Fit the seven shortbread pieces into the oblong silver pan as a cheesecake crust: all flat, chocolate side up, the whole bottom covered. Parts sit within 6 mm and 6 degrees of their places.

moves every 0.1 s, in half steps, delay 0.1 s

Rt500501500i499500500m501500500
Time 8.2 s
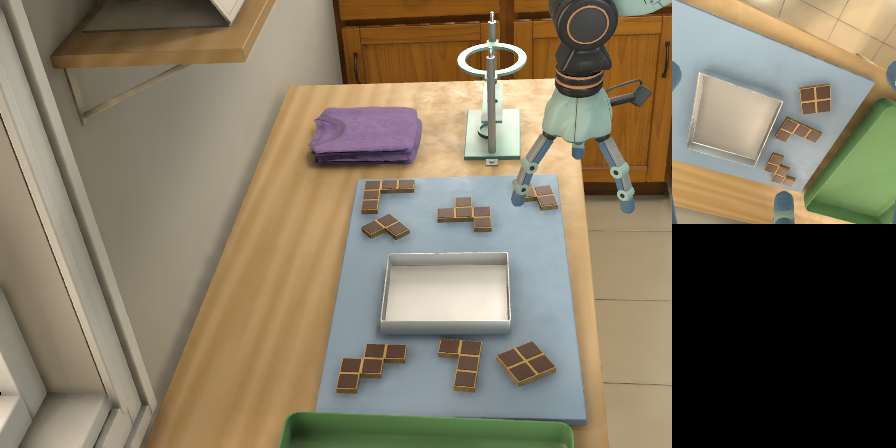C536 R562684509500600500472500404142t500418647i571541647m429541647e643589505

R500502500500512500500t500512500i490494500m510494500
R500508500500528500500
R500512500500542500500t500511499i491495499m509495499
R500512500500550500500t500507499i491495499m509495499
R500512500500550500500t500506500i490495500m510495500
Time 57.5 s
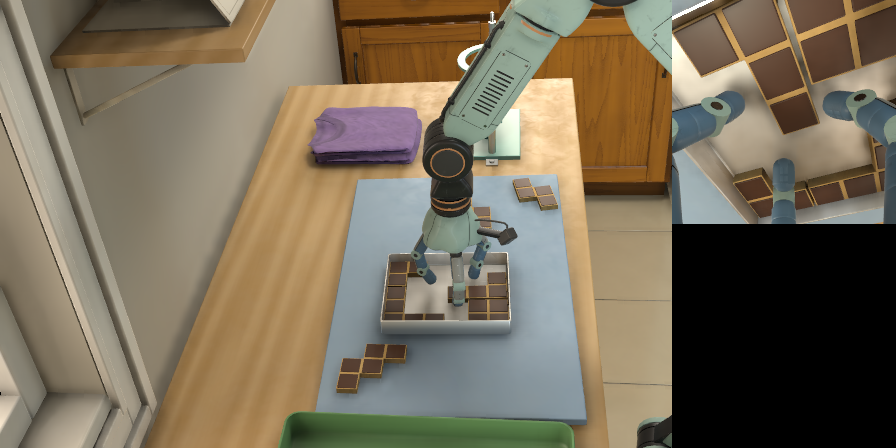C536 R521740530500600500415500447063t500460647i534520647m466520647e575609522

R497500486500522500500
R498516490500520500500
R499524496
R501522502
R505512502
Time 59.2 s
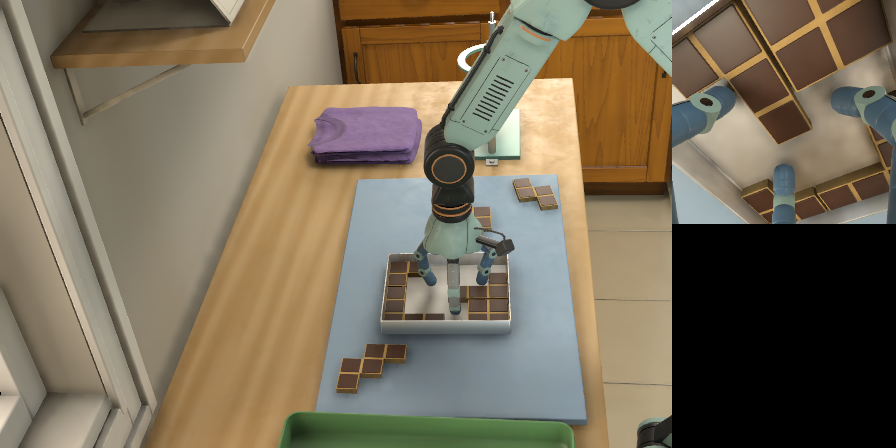C536 R521742528501600500407500462071t500456647i537522647m462522647e573610522

R511448524t500505500i496498500m504498500
R518448551t500501500i498499499m502499500
R518468579t500505499i493496498m506497499
R515488601t500501500i498499500m502499500
R515498610t500505499i494497499m506497499
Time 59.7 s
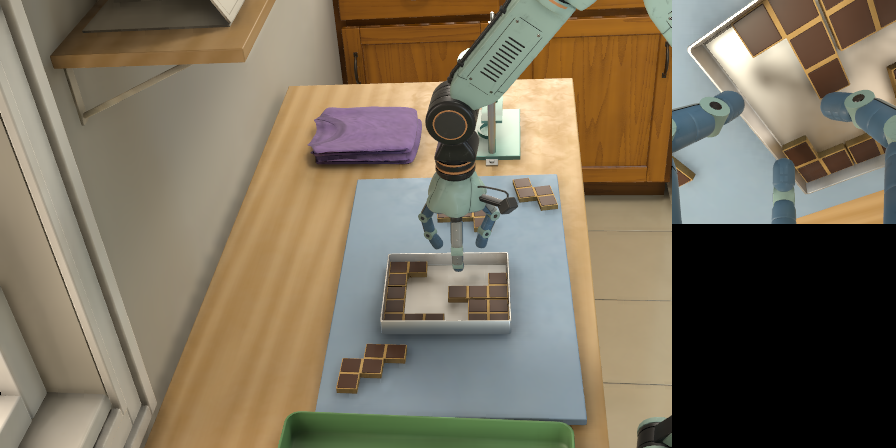C536 R525731544500600499407500462057t500462646i530517646m468518646e582605527

R515500610t500501500i500500501m502499500
R515500610502498499500i502501500m499500500
R514504608t500499501
R512512598
R512518586
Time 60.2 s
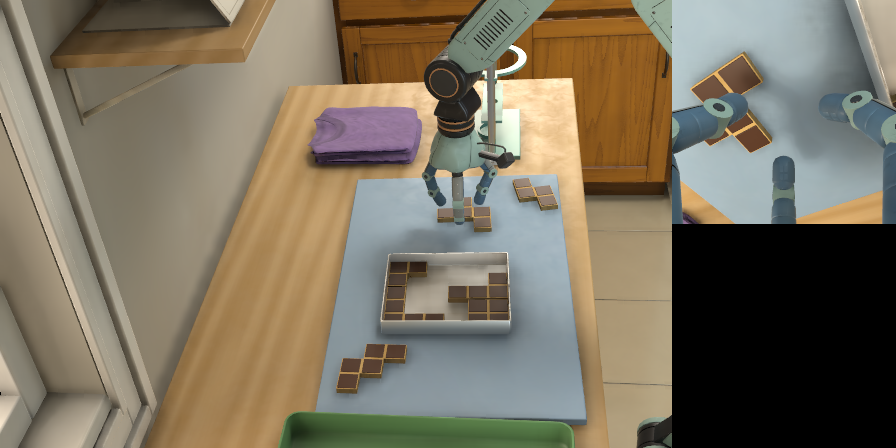C536 R529732573500600499408500461057t500463647i532518646m468518646e581609540

R509520563503500501500
R505518541
R502510521
R500504506
hold
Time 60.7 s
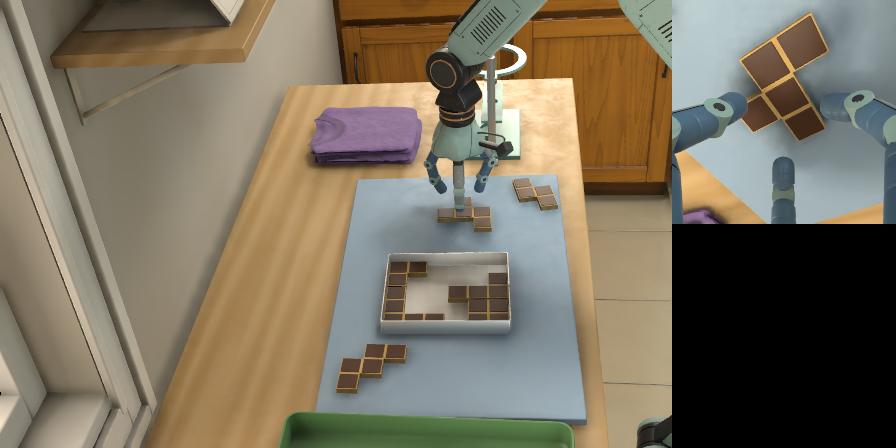C536 R530736583500600500408500461058t500463647i532519646m468518646e580612546

hold
hold
R504510499500498500500
R506522500500496500500
R506526500
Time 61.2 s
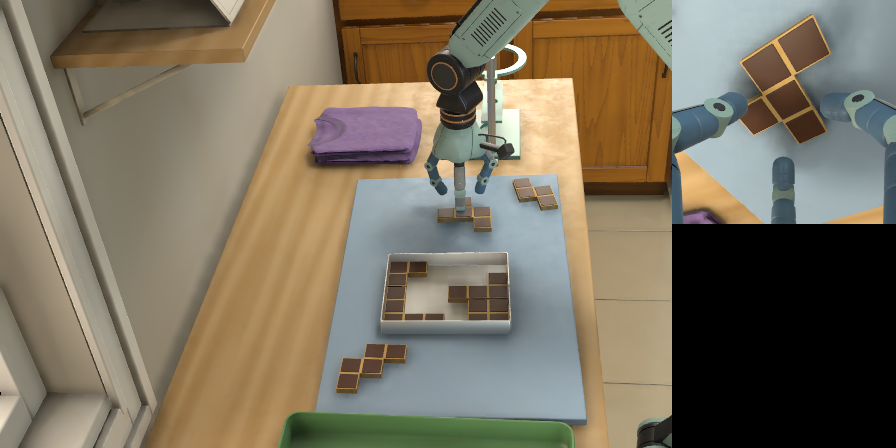C536 R531737583500600500408500460058t500463647i532519646m468518646e580612546

R503526501
R502522499
R500516500
R500508500
hold
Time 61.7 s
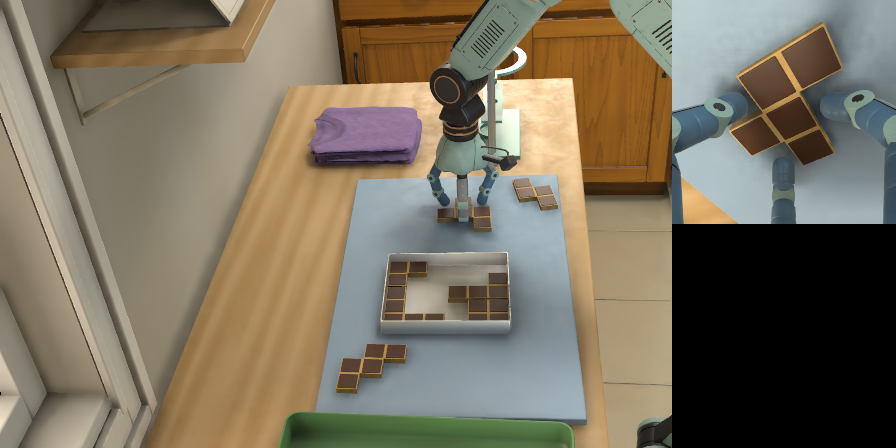C536 R531743583500600500408500460058t500463647i532519646m468518646e577615548

hold
Rt500512500i490494500m510495500
hold
Rt500513500i490494500m510495500
Rt500513500i490494500m510494500
Rt500511500i501500500m510494500
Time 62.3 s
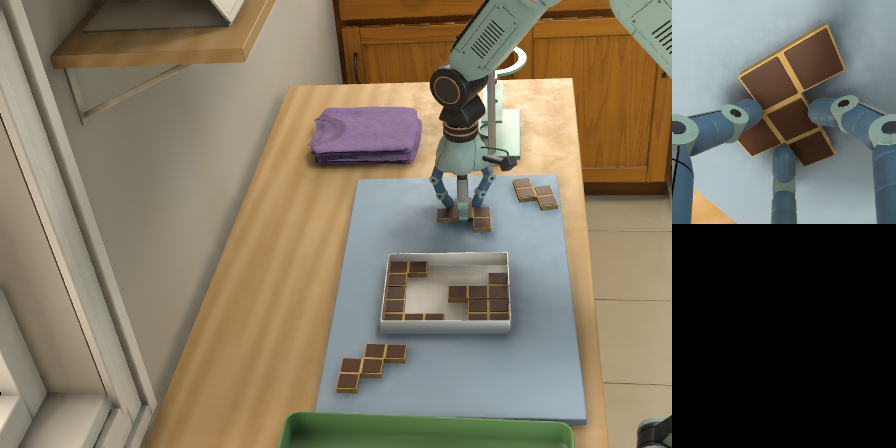C536 R531743583500600500408500460037t500475647i524514647m477513646e577615548

Rt500507499m509495500
Rt500504497i494496497m502499498
Rt500505496i489494496m506497495
R499502498t500505497i488494496m507496495
R500494500t500506498i489494497m508496496
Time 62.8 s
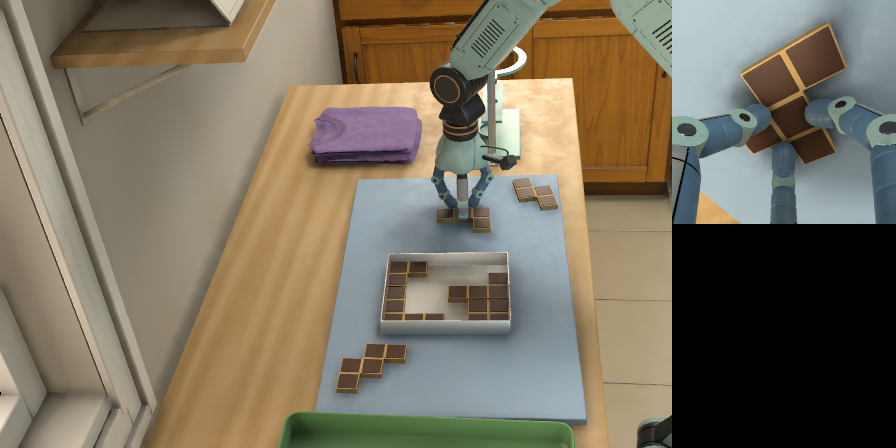C536 R531742583500600500408500460028t500481646i522513646m481510646e578615548

R500482500t500507497i488493496m509495496
R500470500t500508496i488493495m510495495
R500464500
R500464500
R500474500
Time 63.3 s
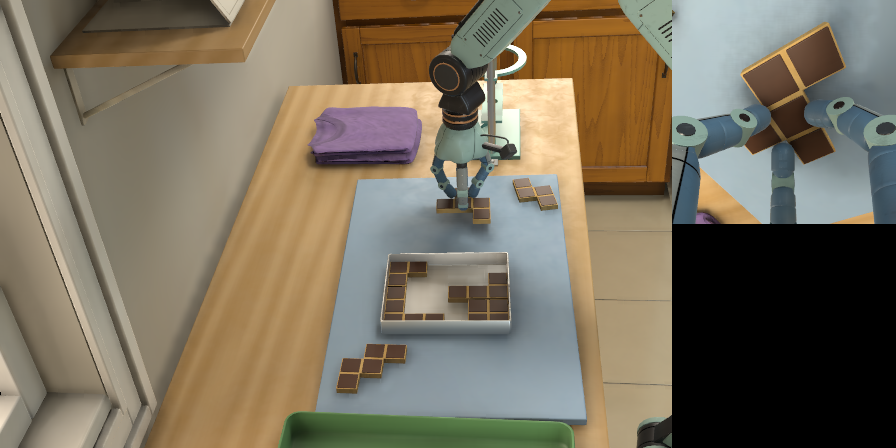C536 R531736583500600500408500460028t500481646i522513647m481510646e580612546

R500488500
hold
hold
R495494481
R488488458
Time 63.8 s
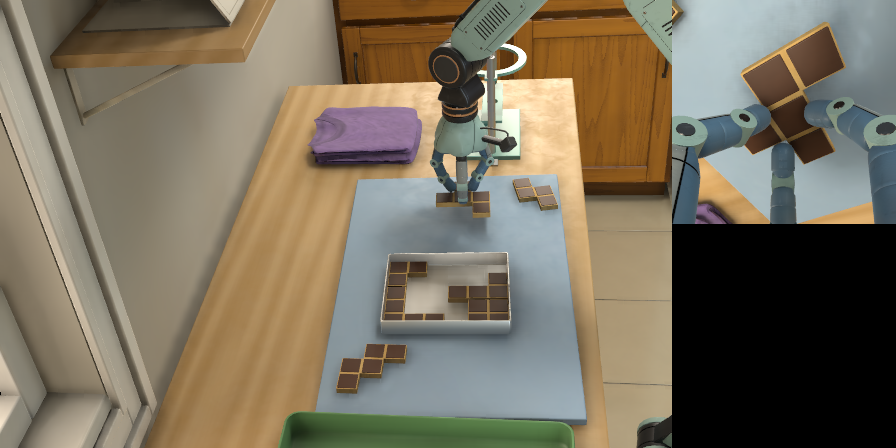C536 R531733583500600500408500460028t500481646i522512647m481510646e581611545

R479484435
R475482419497500499500t500507497i489494495m508496496
R472484406t500505498i491495496m507497497
R469488398t500506498i490494496m508496497
R470494394498500501500t500507497i489494495m509496496
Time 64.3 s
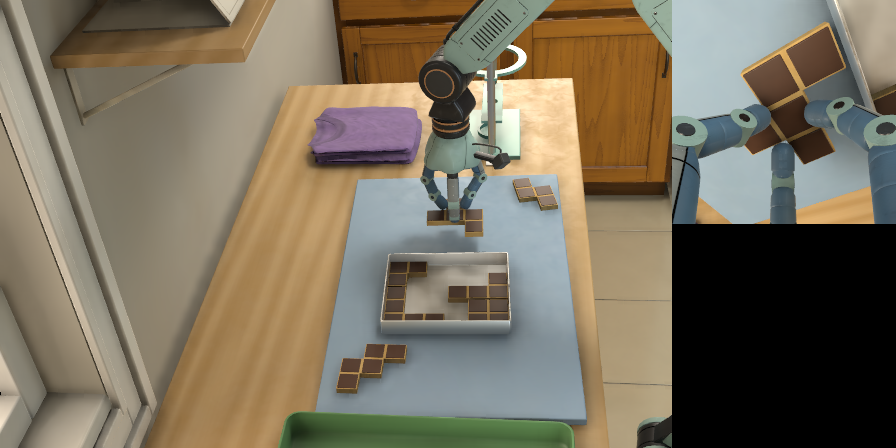C536 R525729562500600500408500460028t500481646i522513647m480510646e582607536

R469498396496500501500t500508497i488493495m510495496
R469502396
R469504398
R472510406
R476518421496502500500
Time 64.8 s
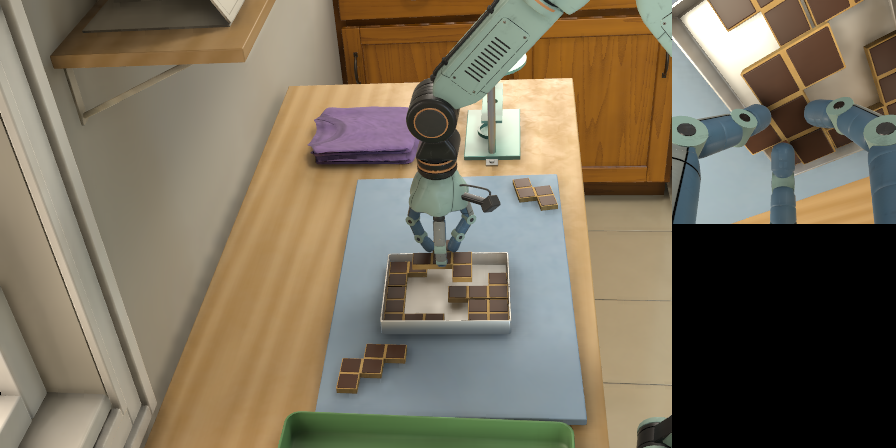C536 R516730531500600499408500460028t500481646i522512647m481510646e578607523

R482522443
R487518462498500501500
R495510481t500507497i489494495m508496496
Rt500505498i491495496m507497497
hold
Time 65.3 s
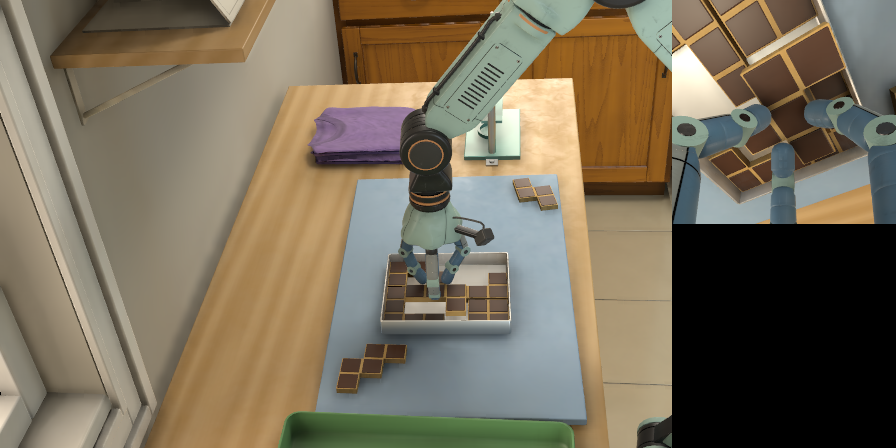C536 R513733522500600498408499460028t500481646i522513647m481510646e574609519

R500500500
R500502500
R501504502
R501508504498500501500
R501510502
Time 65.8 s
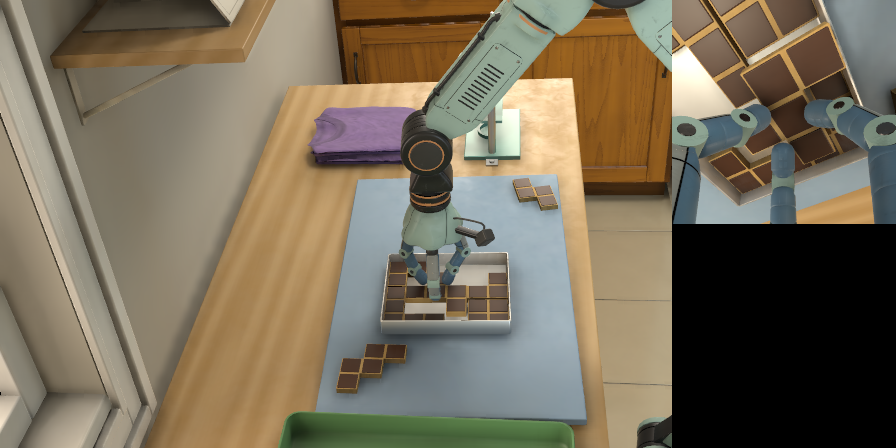C536 R513734522500600497408499460028t500481646i522513647m481510646e574609520

R501512502
R500510500
R499510498
R499510498
R499510498
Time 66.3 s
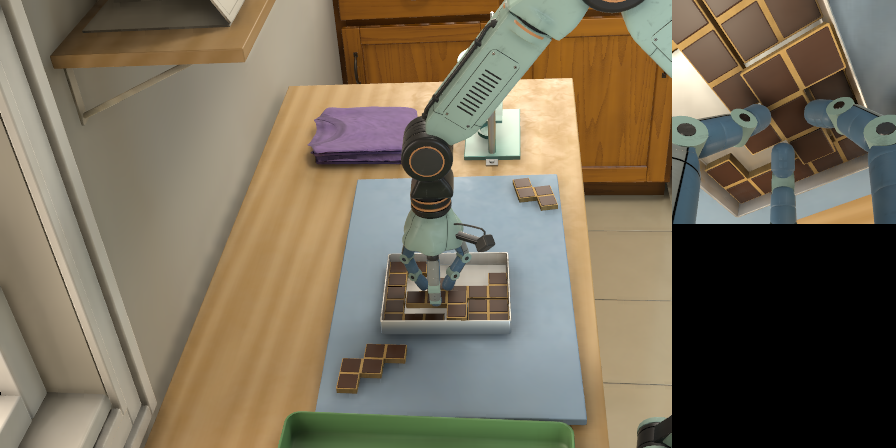C536 R513737522500600497408498460028t500481646i522513647m481510646e572611520

R499512498
R500512500
R500512500
R500510500
hold
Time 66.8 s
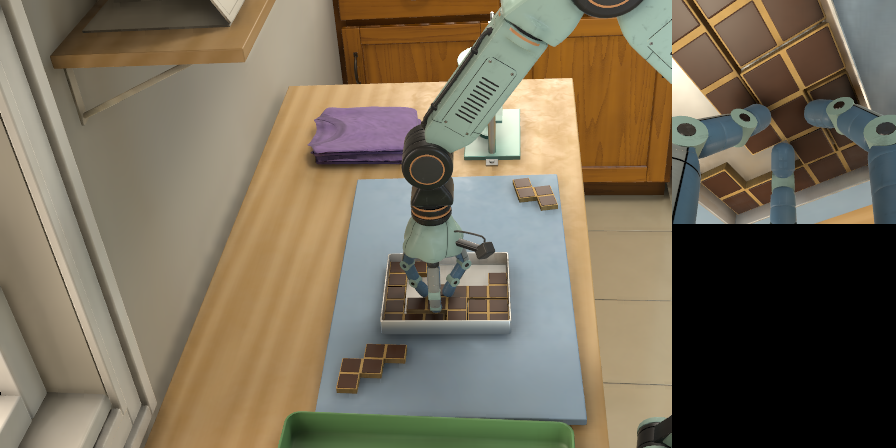C536 R513740522500600497408498460028t500481646i522513647m481510646e571612520

hold
Rt500502499i494497497m504499498
Rt500496500i499499499m499502500
Rt500491500i502501499m495504500
Rt500491501i503502500
Rm495503501
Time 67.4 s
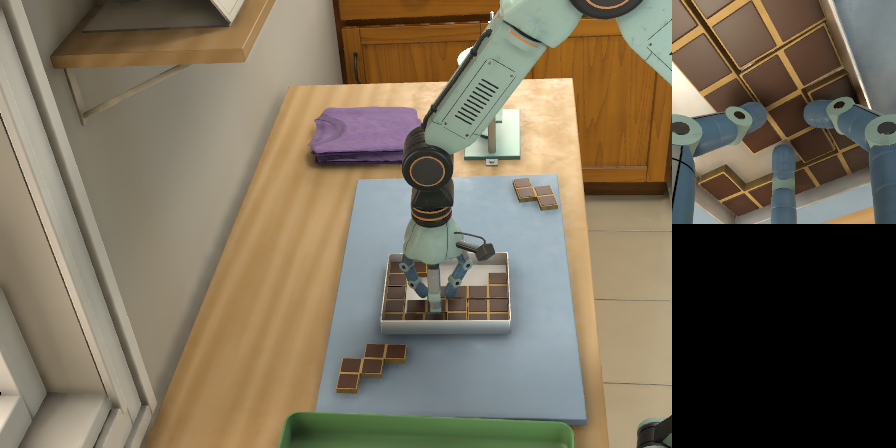C536 R513741522500600497408498460036t500474646i523513646m477513646e571612520

Rm498501500
hold
hold
R503480501502500499500t500486500i510506500m490506500
R507458506504504500500t500483499
R522454530504522500500t500489499
